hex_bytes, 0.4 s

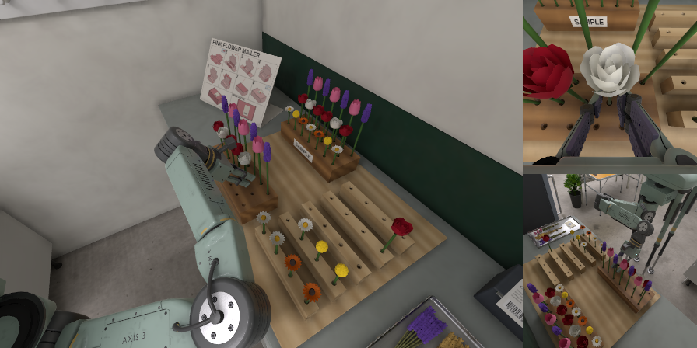R -65 530 479, 57 76 31, 48 0 -88, 24. Base. Camera 645, -2 74 68, 100 2 0

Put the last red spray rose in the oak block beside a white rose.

7E882F5ED800800800CCC800800800
